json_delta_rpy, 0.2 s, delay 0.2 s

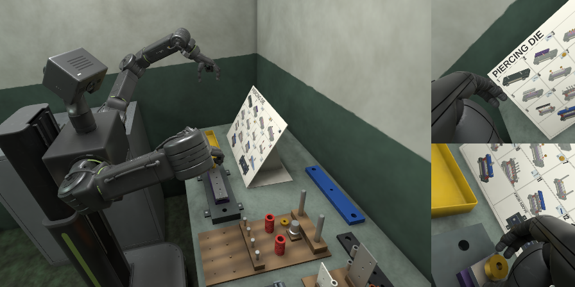R 443 45 69, 0 0 -100, 88 47 0, 39, tips 13 13 104, 20 65 105, 5 65 105, -9 34 56, -18 33 50. L 500 329 334, 0 0 -100, -100 0 0, 65, tips 13 0 104, 20 -78 105, 5 -78 105, -8 -34 56, -18 -33 50. Base. Camera 357 -743 680, 11 83 -54, 98 -19 -9

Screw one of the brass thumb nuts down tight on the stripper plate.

{"right": {"position": {"x": 13.6, "y": 8.5, "z": 0.3}, "rotation": {"roll": 0.0, "pitch": 0.0, "yaw": 0.6}}}
